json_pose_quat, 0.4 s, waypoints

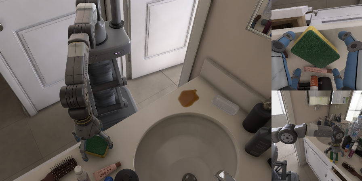R 586 -132 41, 16 5 -99, 58 81 14, 113, tips 0 -63 123, 63 0 123, 0 63 123, -63 0 123. Camera 950 -109 724, -60 22 -76, 34 94 0
{"arm": {"position": [0.586, -0.132, 0.041], "rotation": [0.070, 0.307, 0.948, 0.050], "gripper": 0.113, "thumb": [0.000, -0.063, 0.123], "index": [0.063, 0.000, 0.123], "middle": [0.000, 0.063, 0.123], "ring": [-0.063, 0.000, 0.123]}}

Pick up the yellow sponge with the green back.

{"arm": {"position": [0.586, -0.133, 0.025], "rotation": [0.070, 0.308, 0.947, 0.054], "gripper": 0.082, "thumb": [0.000, -0.050, 0.123], "index": [0.044, 0.000, 0.123], "middle": [0.000, 0.044, 0.123], "ring": [-0.044, 0.000, 0.123]}}
